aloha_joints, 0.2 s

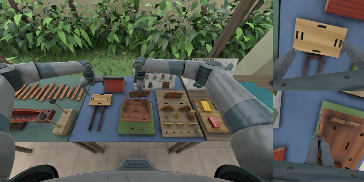R joints 78 17 -92 88 -102 84 -23, 619 -24 949, 1 0 -100, -100 -10 0, 5. L joints 83 43 -108 83 87 -67 61, 660 332 901, 0 0 -100, 34 -94 0, 128. Torso joints 829. Base. Head 0 50. Camera 135 2 1549, 64 0 -77, 0 -100 0
[1.455, 0.751, -1.883, 1.449, 1.525, -1.174, 1.073, 1.00, 1.356, 0.294, -1.611, 1.539, -1.785, 1.464, -0.405, 0.04, 0.829, 0.000, 0.000, 0.000, 0.000, 0.872]

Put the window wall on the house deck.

[1.454, 0.751, -1.883, 1.449, 1.525, -1.173, 1.073, 1.00, 1.358, 0.265, -1.628, 1.564, -1.785, 1.458, -0.349, 0.00, 0.829, 0.000, 0.000, 0.000, 0.000, 0.872]
